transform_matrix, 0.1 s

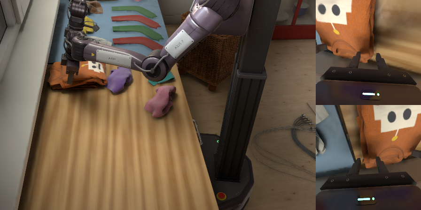R 675 -100 843, 21 22 -95, -23 96 17, 46. L 633 75 843, 30 -15 -94, -22 95 -22, 46. Base. Camera 177 1238 1717, 5 -76 -65, -100 -9 3
right matrix: -0.950 -0.227 0.214 0.675 -0.179 0.958 0.224 -0.100 -0.256 0.175 -0.951 0.843; gripper: 0.046
left matrix: -0.928 -0.220 0.300 0.633 -0.274 0.949 -0.153 0.075 -0.251 -0.224 -0.942 0.843; gripper: 0.046
base: 0.000 0.000 0.000

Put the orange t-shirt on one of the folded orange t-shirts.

right matrix: -0.950 -0.227 0.214 0.677 -0.179 0.958 0.224 -0.098 -0.256 0.175 -0.951 0.837
left matrix: -0.928 -0.220 0.300 0.635 -0.274 0.949 -0.153 0.073 -0.251 -0.225 -0.942 0.838
